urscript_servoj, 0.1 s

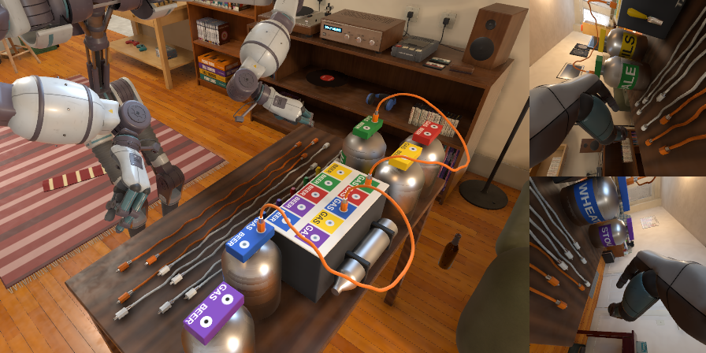R joints 117 53 -128 129 21 -105 81, 593 -364 178, 2 -72 -69, 98 -13 17, 24, tips 21 27 153, 22 89 155, 8 54 92. L joints 107 48 -116 121 19 -105 76, 645 314 155, 6 71 -70, -98 -9 -16, 25, tips 22 -27 154, 22 -89 155, 8 -55 93. Torso joints 480. Base. Camera 1249 -584 781, -51 59 -63, 76 65 -1
servoj([2.0463, 0.9262, -2.2297, 2.2469, 0.3743, -1.8361, 1.4163]) # right
rq_move(204) # right
set_thumb([0.021, 0.027, 0.153]) # right
set_index([0.022, 0.089, 0.155]) # right
set_middle([0.008, 0.054, 0.092]) # right
servoj([1.8748, 0.8383, -2.0309, 2.1134, 0.3331, -1.8240, 1.3198]) # left
rq_move(202) # left
set_thumb([0.022, -0.027, 0.154]) # left
set_index([0.022, -0.089, 0.155]) # left
set_middle([0.008, -0.055, 0.093]) # left
set_torso([0.480])
set_base([0.000, 0.000, 0.0000])

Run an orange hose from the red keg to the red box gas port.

servoj([1.9806, 0.8713, -2.2902, 2.2042, 0.3123, -1.8623, 1.3671]) # right
set_thumb([0.022, 0.028, 0.153]) # right
set_index([0.023, 0.088, 0.155]) # right
set_middle([0.008, 0.055, 0.092]) # right
servoj([1.8607, 0.8517, -2.1289, 2.1376, 0.2554, -1.8543, 1.2676]) # left
rq_move(203) # left
set_index([0.022, -0.089, 0.154]) # left
set_base([0.000, 0.000, 0.0001])
